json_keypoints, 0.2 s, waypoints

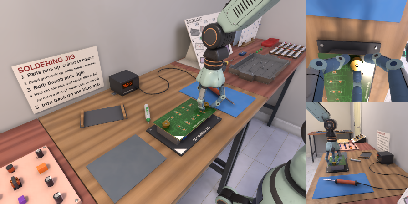R 299 -63 882, -1 0 -100, -85 53 1, 32, tips 0 -24 147, 21 12 146, -21 12 147. Base. Camera 81 491 1269, 55 -62 -56, -76 -65 -2
{"arm": {"points": [300.3, -63.0, 1001.8, 321.7, -76.4, 881.7, 277.3, -49.0, 882.0], "thumb": [0.0, -24.0, 146.6], "index": [21.0, 11.9, 146.3], "middle": [-20.9, 12.3, 146.8]}, "base": [0.0, 0.0, 0.000]}

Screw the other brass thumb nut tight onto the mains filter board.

{"arm": {"points": [300.2, -63.0, 1001.3, 320.9, -76.0, 881.2, 278.1, -49.4, 881.5], "thumb": [0.0, -21.5, 146.6], "index": [19.0, 10.9, 146.3], "middle": [-18.4, 10.9, 146.8]}, "base": [0.1, 0.0, 0.000]}
